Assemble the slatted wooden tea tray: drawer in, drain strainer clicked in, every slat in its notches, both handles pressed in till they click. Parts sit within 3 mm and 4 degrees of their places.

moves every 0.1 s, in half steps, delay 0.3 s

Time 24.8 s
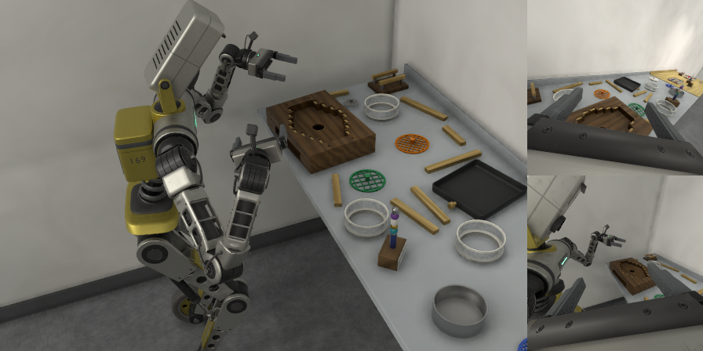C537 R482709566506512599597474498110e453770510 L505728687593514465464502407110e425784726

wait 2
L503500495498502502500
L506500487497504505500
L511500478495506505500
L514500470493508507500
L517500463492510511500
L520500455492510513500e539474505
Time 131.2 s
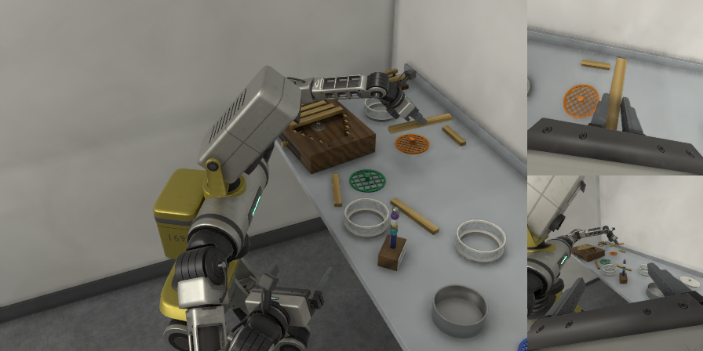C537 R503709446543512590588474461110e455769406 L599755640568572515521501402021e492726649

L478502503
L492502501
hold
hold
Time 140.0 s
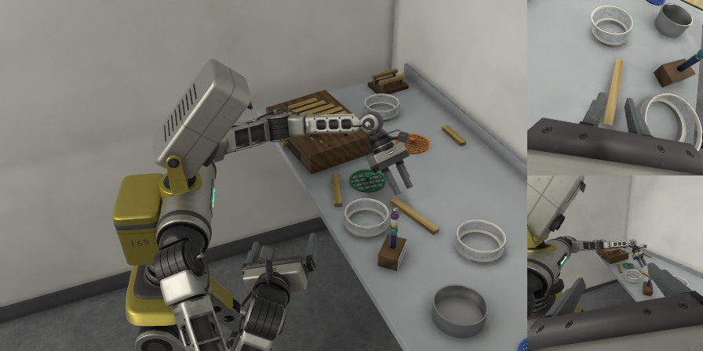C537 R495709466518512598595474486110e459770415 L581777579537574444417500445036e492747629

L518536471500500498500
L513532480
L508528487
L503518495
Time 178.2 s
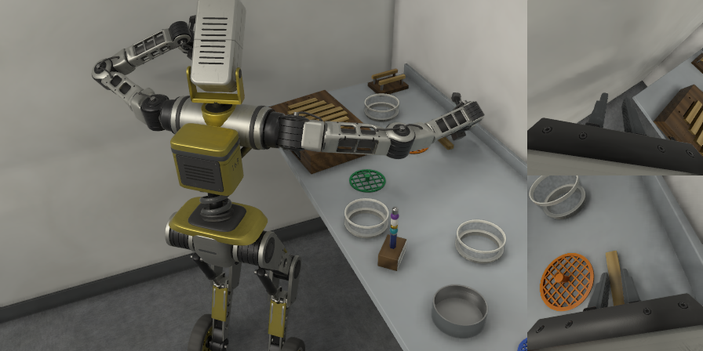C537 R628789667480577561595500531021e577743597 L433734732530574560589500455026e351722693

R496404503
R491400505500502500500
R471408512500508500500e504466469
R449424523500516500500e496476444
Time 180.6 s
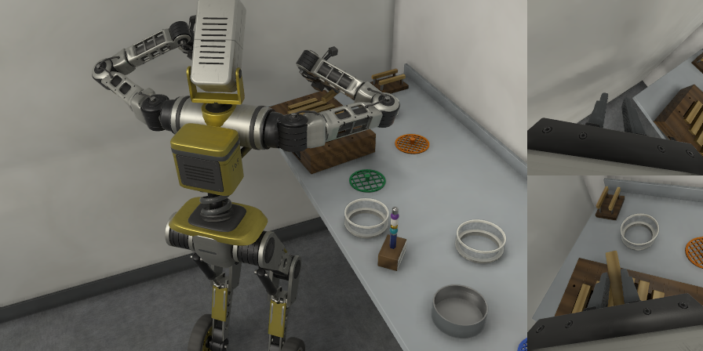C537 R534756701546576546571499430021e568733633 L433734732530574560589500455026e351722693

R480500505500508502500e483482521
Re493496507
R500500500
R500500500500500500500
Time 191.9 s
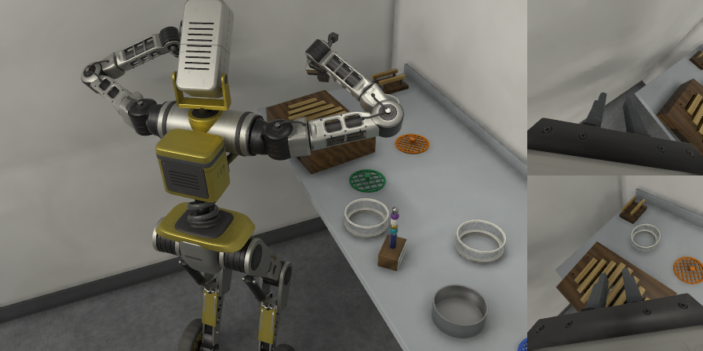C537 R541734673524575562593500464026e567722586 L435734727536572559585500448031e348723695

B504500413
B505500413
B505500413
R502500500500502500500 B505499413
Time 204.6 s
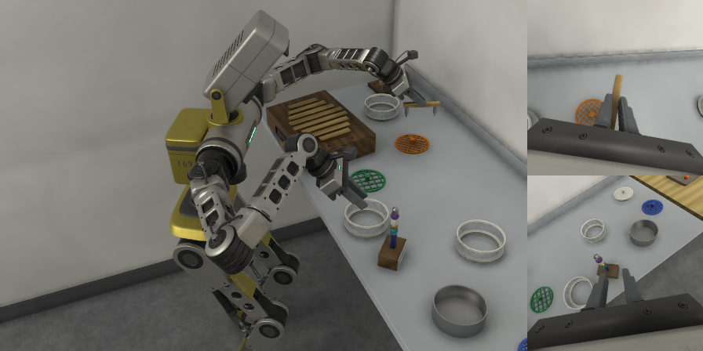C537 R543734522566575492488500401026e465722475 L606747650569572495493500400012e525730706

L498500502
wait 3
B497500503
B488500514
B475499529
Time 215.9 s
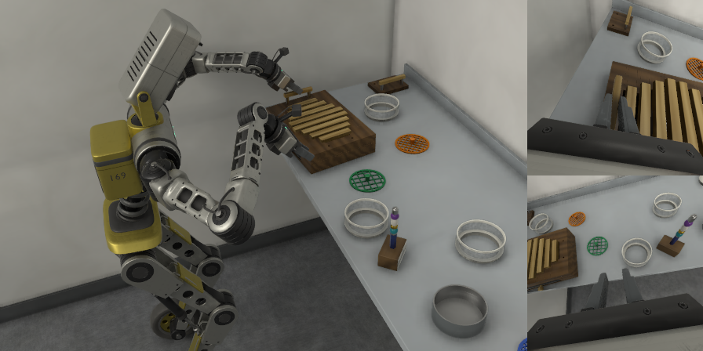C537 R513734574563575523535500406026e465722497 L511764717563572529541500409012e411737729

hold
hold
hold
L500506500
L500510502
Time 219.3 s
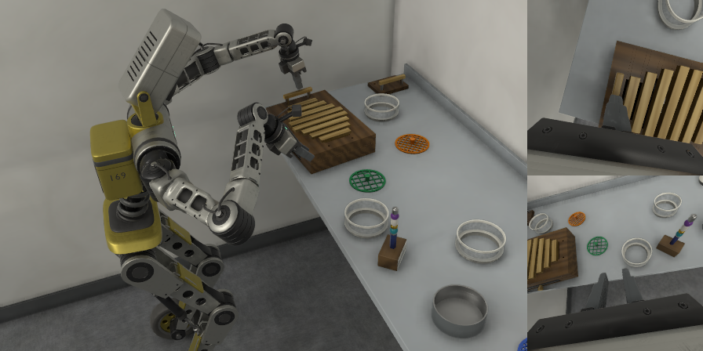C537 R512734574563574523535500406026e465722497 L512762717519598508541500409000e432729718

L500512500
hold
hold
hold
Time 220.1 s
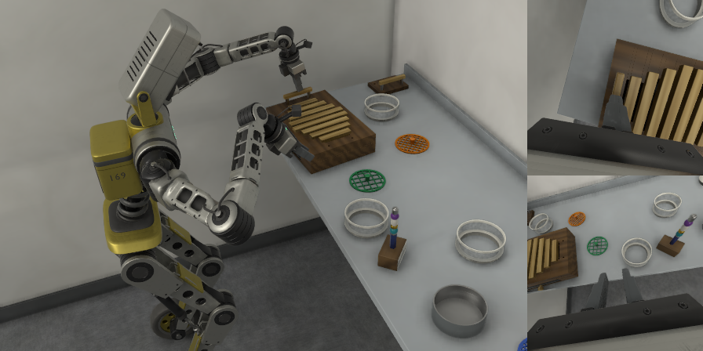C537 R512734574563574523535500406026e464722497 L512764717520598509541500409000e431730718

L500536502
L500544502
L502550502
L500554502
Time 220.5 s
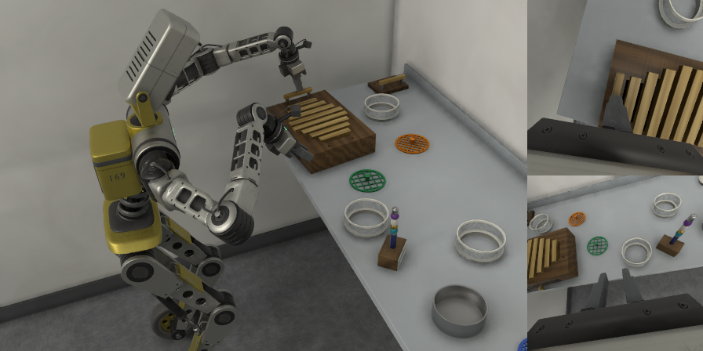C537 R512734574563574523535500406026e464722497 L512764717521597509541500409000e431730718

L502554502
hold
hold
L502536502
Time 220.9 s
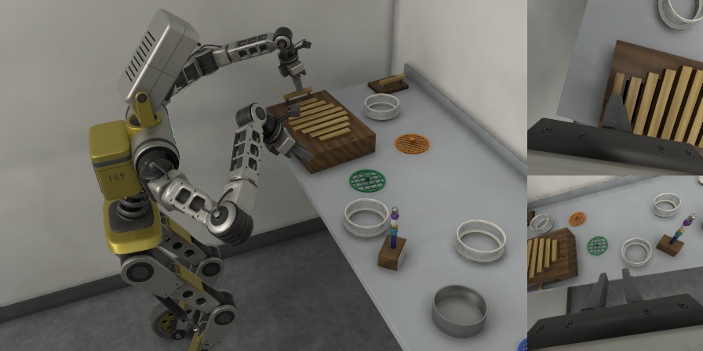C537 R512734574563574523535500406026e464722497 L511765717522597509541499409000e431731719

L500520502
L500504500
L500492500500500502532
L500488500
hold
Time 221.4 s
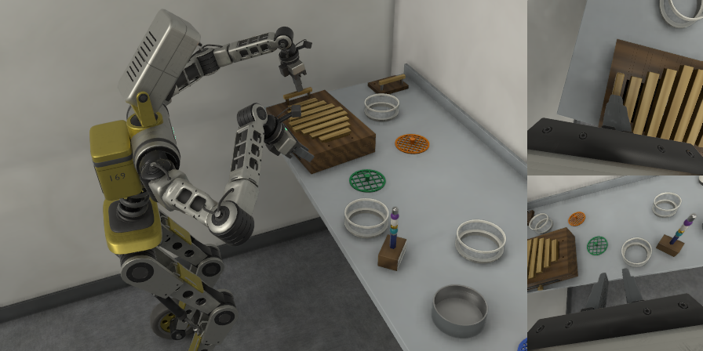C537 R512735574563574523535500406026e465722497 L511765717519598509541500409000e432730718

hold
L500502500
L500510500
L500518500
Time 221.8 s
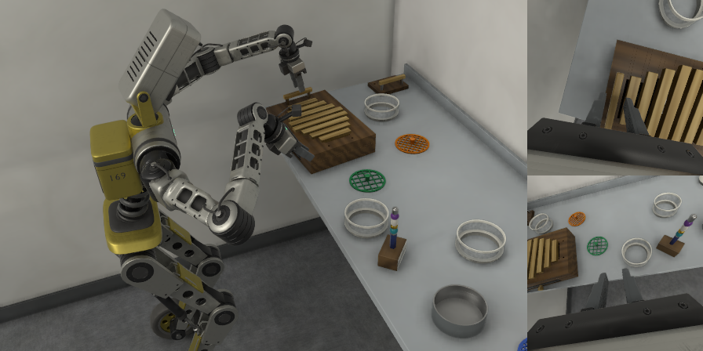C537 R512734574563574523535500406026e465722497 L511763717519598509541500409032e432729718

L500522502
L500520502
L500512500
hold
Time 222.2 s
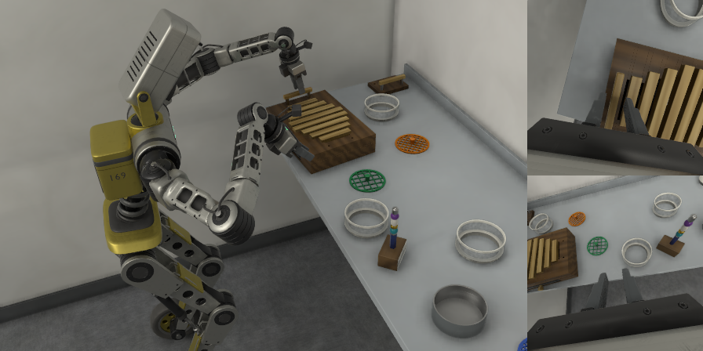C537 R512734574563574523535500406026e465722497 L511767717519598509541500409032e431731718

hold
L500500500500500500468
hold
hold
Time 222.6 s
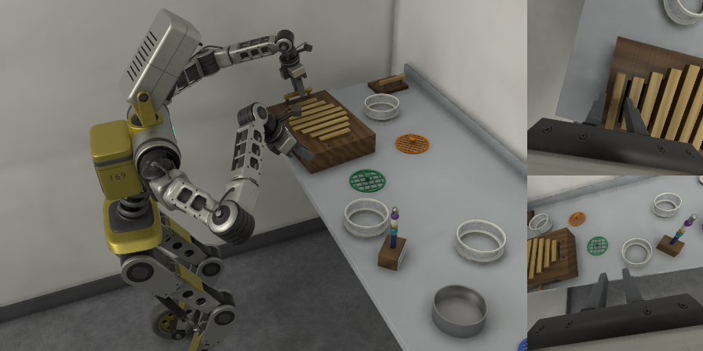C537 R512734574563574523535500406026e465722497 L511768717519598509541500409032e431731718

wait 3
L500496500
L500494500
hold
hold
L500494500500500500510
L500494500500500500509
hold
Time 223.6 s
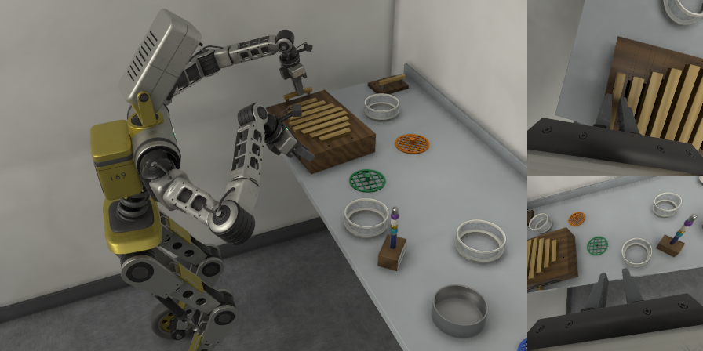C537 R513734574562575523535500406026e465722497 L511768717519598509541500409012e431731718

hold
L498494500
L498478500
L500456502
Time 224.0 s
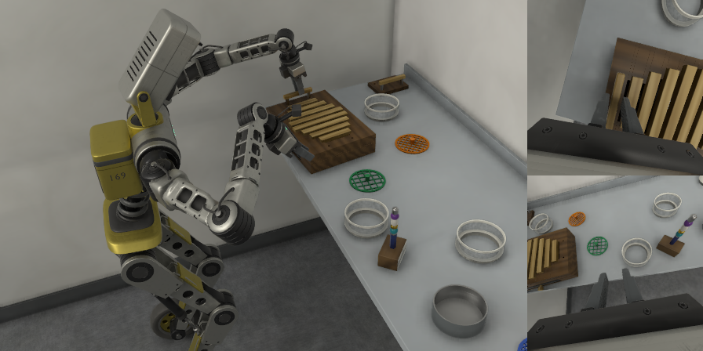C537 R512734574563574523535500406026e465722497 L512766717519598509541500409021e431731718

L502440502
L504438516503500493503
L512450539508498483500
L515468563512498474500
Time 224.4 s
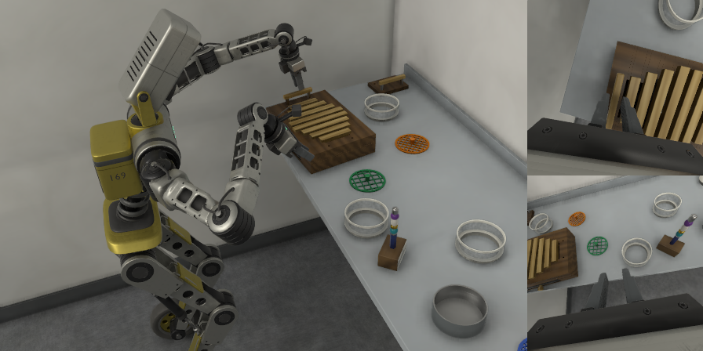C537 R512734574563575523535500406026e465722497 L512758717519598509541500409021e433727717

L518482570514498470500
L518490572514498468504
L521490574516498467500
L521488574516498469500
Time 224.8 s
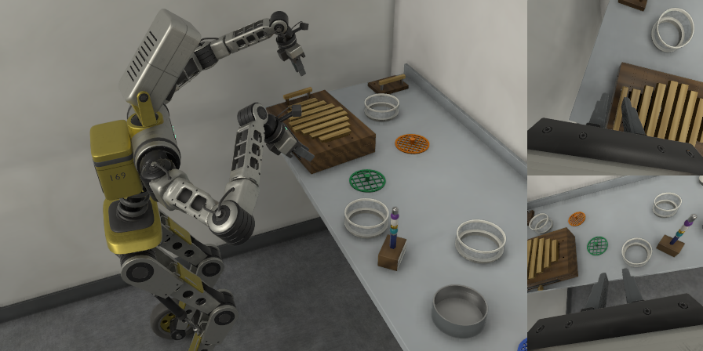C537 R512734574563574523535500406026e465722497 L514750729535592517542500409024e428725721

L518488570514498470500e466508519
L515490561512498472503e472506518
L511490547509498479500
L508494529506498487500
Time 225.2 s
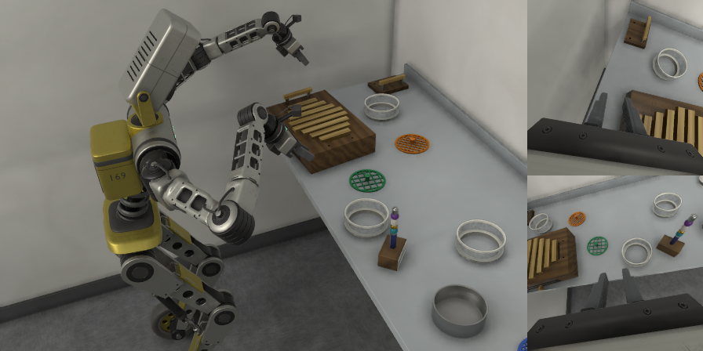C537 R513735574562575523535500406026e465723497 L519748746556578528544500410031e421728725

L504498514503498493500
hold
hold
hold
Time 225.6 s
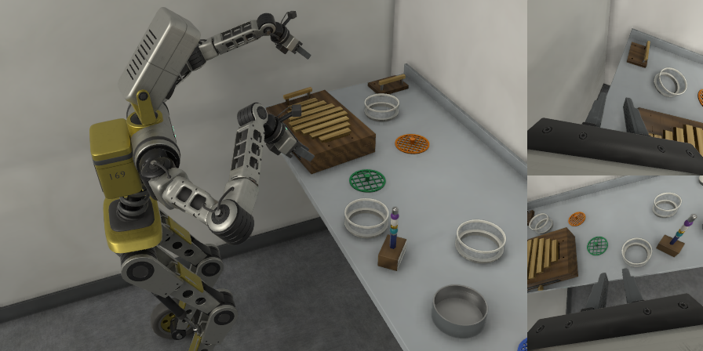C537 R513735574562575523535500406026e464722497 L520747751562572531545500411031e418729727

L500502500 B504500499
B512500497
B525500495
B538500493
B549499490
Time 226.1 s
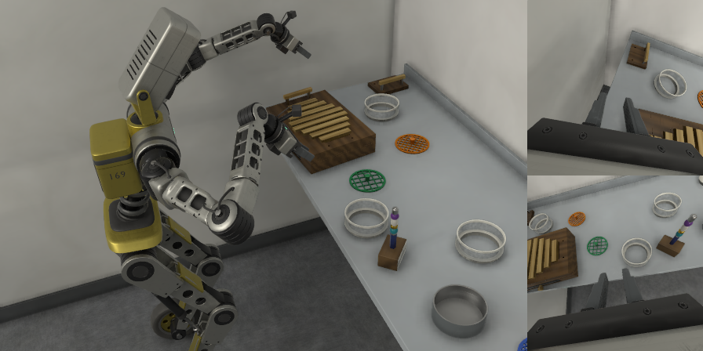C537 R513734574563574523535500406026e466722497 L521746751562572531545500411031e420729727

B557499488
B563499488
B565500488
B563500487
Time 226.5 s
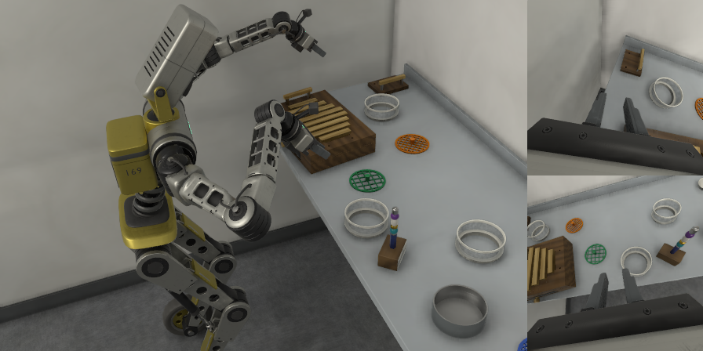C537 R529734576563574522533500405026e482722499 L541747752563572530543500410031e442729731

B559499488
B553499489
B544499491
B532500493
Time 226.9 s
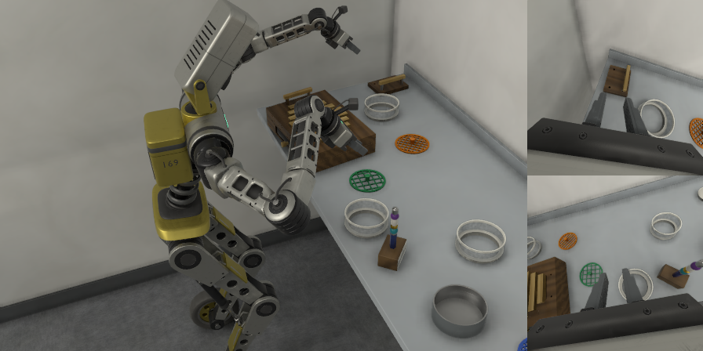C537 R555734577564575519529500404026e504722503 L574747753564572527539500408031e473729736

B519500496
hold
hold
hold
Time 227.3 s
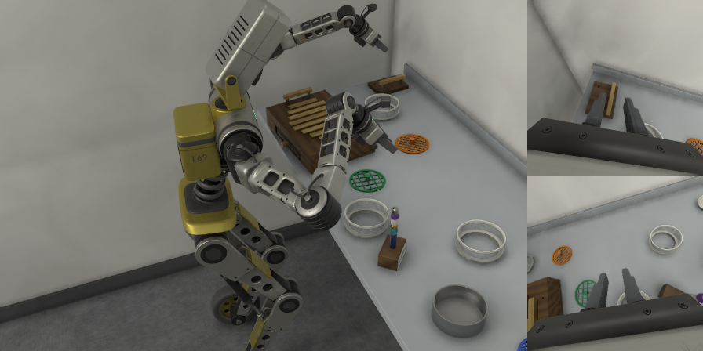C537 R571735577564575518527500404026e516722504 L594747753564572526537500407031e490729737

hold
hold
hold
L502514502
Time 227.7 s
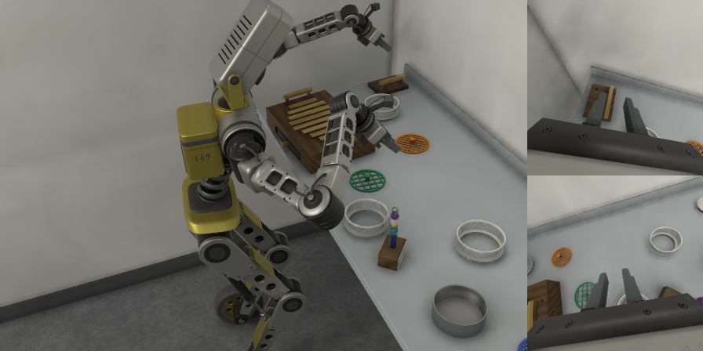C537 R571734577564574518527500404026e516722504 L594747753565572526537500407031e490729737

L505532503
L507556505
L507568505
L509574507
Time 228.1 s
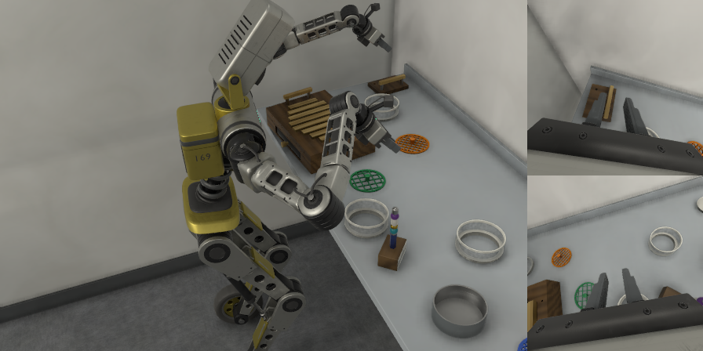C537 R571734577564574518527500404026e516722504 L595749753565572526537500407031e490730738

L509570507
L507556503
L504538501
L502518502
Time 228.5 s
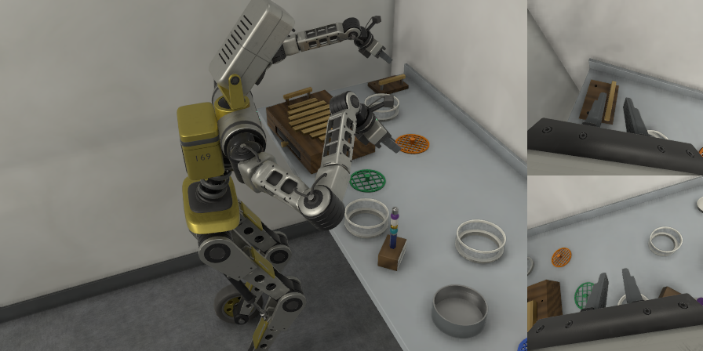C537 R571734577564575518527500404026e516722504 L597765754565572526537500407031e490736737

hold
L500500500
hold
hold
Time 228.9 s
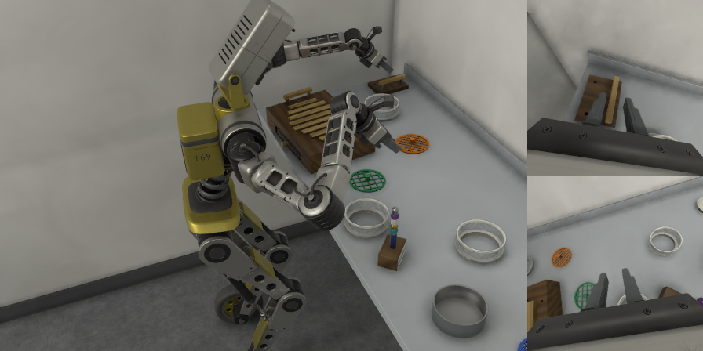C537 R571734577564574518527500404026e516722504 L597770754565572526537500407031e490738737

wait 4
L507512503
L515528506
L521540507
L521544509
L519540507
L513530506
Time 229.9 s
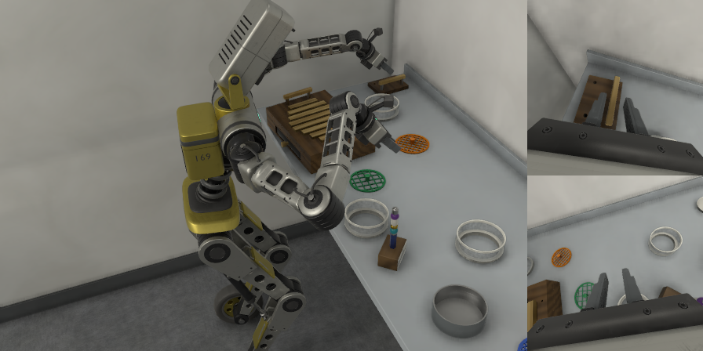C537 R571734577564574518527500404026e516722504 L599774755565572526537500407031e493739735

L507518503
L502508500
hold
hold
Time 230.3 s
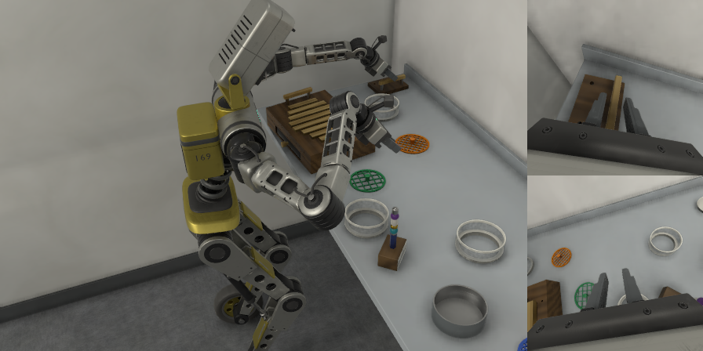C537 R571734577564575518527500404026e516722504 L603781757565572526537500407031e496742733

L500500500500500500468
hold
hold
hold
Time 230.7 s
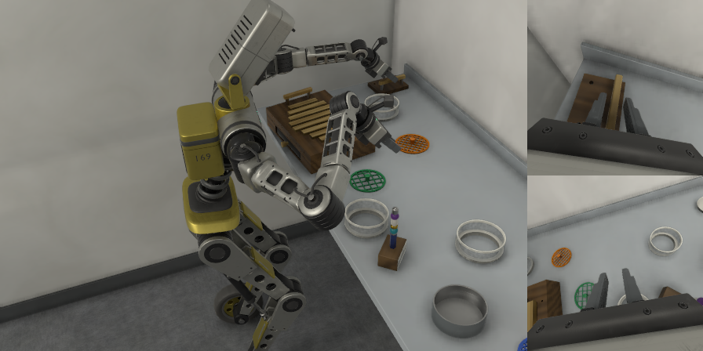C537 R571734577564574518527500404026e516722504 L603782757565572526537500407031e496742732

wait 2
L500484500
L500466500
L500446500
L500434500
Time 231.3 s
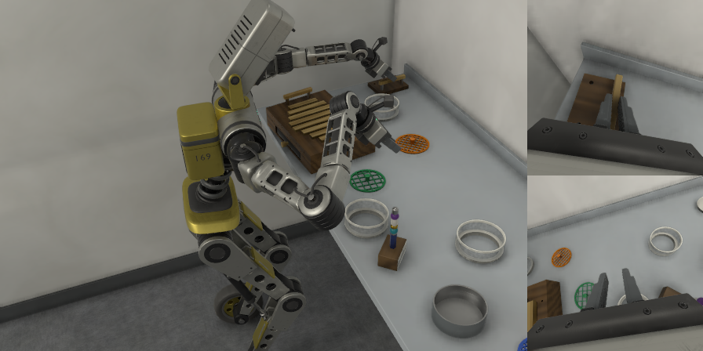C537 R571734577564575518527500404026e516722504 L603781757565572526537500407012e496742733

L500412500
L499398496500498500500
L499396476500492500500
L495410454500486500500
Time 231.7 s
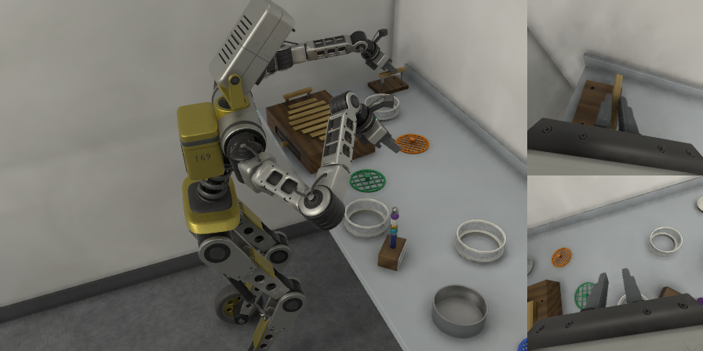C537 R571734577564575518527500404026e516722504 L603769757565572526537500407012e496736733

L494438428500476500500
L491468408500468500500
L491488396500466500500
L489498396500466500500
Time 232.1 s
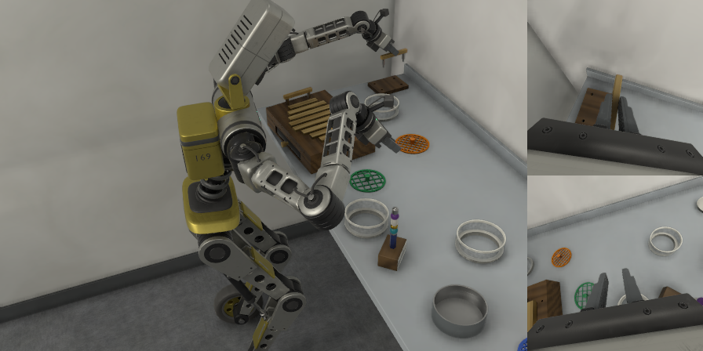C537 R571734577564574518527500404026e516722504 L602748748562572532546500411012e499729732

L490502402500466502500
L491502410500470500500e544484453
L492500432500478500500e531486463
L493500454498484500500
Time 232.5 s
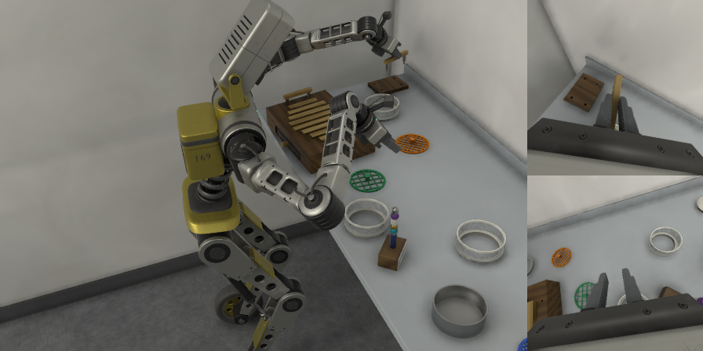C537 R571734577564575518527500404026e516722504 L600746729553572545564500423012e507727725

L497500478
L501500492500498500500
hold
hold
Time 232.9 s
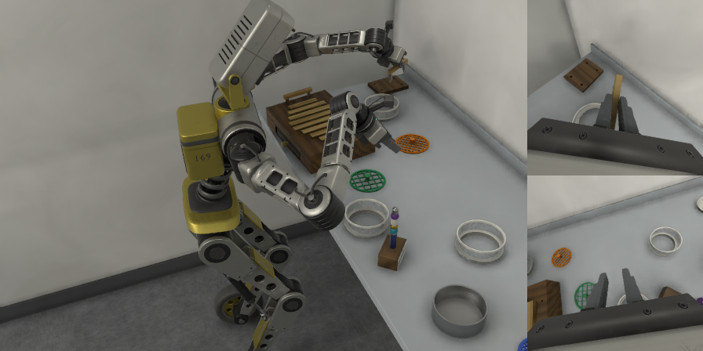C537 R571734577564575518527500404026e516722504 L599747716546572552575500434012e512725718

B499500500
B494500496
B485500489
B473500482
B463501475
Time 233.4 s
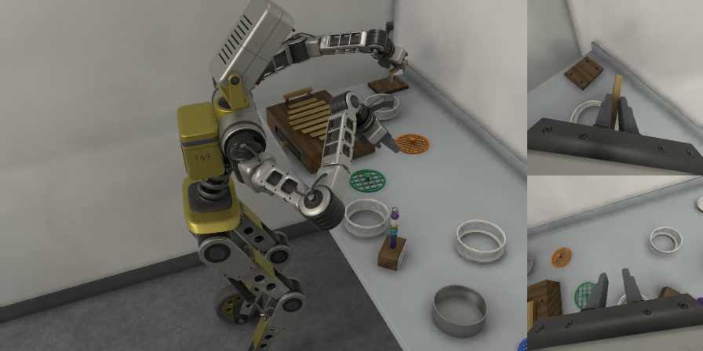C537 R571734577564575518526500404026e515722504 L599747715546572553575500434012e511725718

R496498499 L498496498 B454502468
B446502462
L500498498 B439502458
R498498498 B435502455
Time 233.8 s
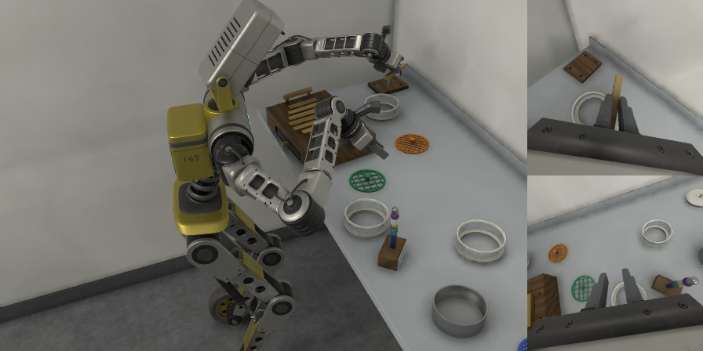C537 R556735568565575514521500402026e493722497 L592747704549572550571500430012e504725711

B433503453
R500500500 B432503453
B433503453
L498500500 B435503455
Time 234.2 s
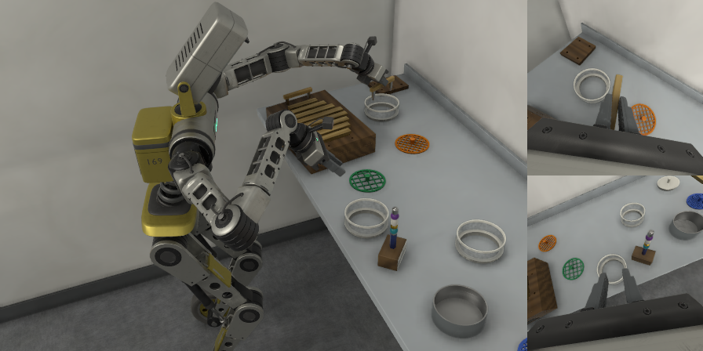C537 R523734552567574505508500400026e449722490 L576746682555572543562500421012e489725700

B440503458
B447502463
B455501468
B463501474
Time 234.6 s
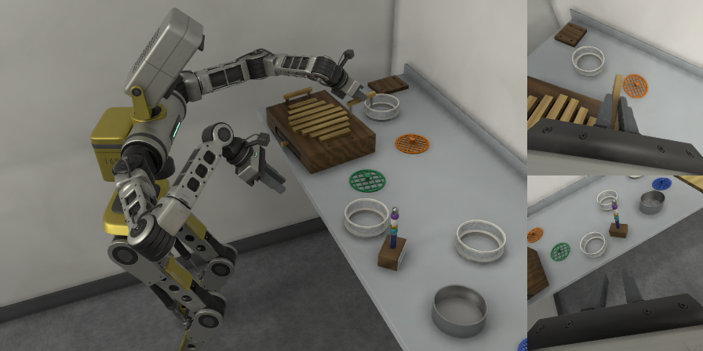C537 R485734539567574496494500400026e405722488 L556746661560572535551500414012e472725691

B473501481
R502500502 L502502502 B484500489
R504502501 L503502504
hold
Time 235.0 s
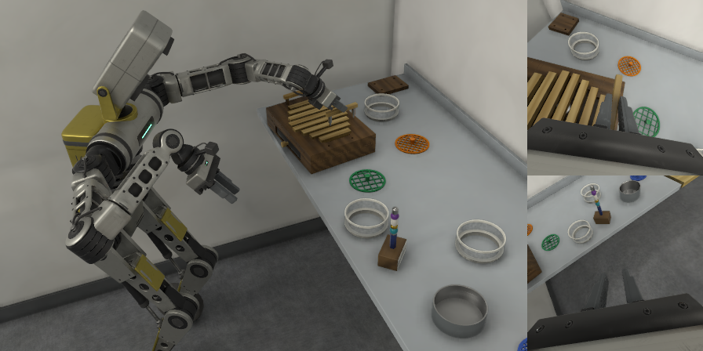C537 R460734534566574490485500401026e378722490 L541746649563572530543500410012e462725687

hold
L500500500
hold
hold
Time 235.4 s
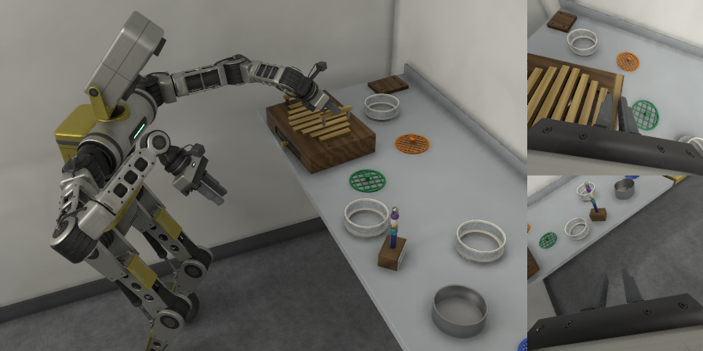C537 R457735534566575489484500401026e376722490 L539747648563572529541500409012e461725687

L506518497
L509536495
L513554494
L513560494
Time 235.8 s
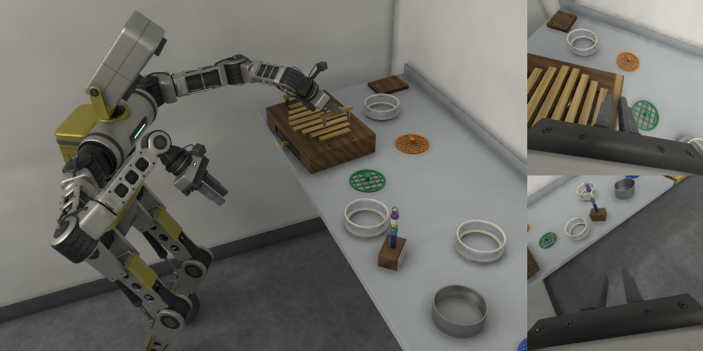C537 R457734534566575489484500401026e376722490 L539747648563572529541500409012e461726687

L510556497500502500500
L506542497
L502522500
hold
